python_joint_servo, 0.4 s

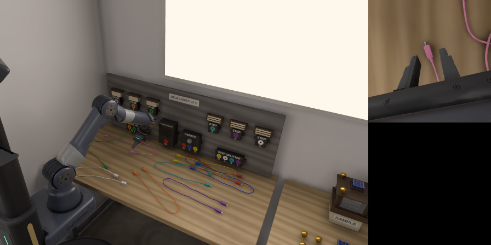R joints 14 53 65 26 76 -125, 584 -30 62, -8 45 -89, 98 20 1, 35. Torso joints 425. Base. Camera -563 -925 1037, 78 38 -49, 46 -89 4
arm.servo_j([0.239, 0.925, 1.127, 0.451, 1.324, -2.173])
arm.gripper.move(0.035)
torso.move(0.425)
base.move(0.000, 0.000, 0.000)

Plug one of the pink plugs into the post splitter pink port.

arm.servo_j([0.243, 0.942, 1.104, 0.431, 1.361, -2.232])
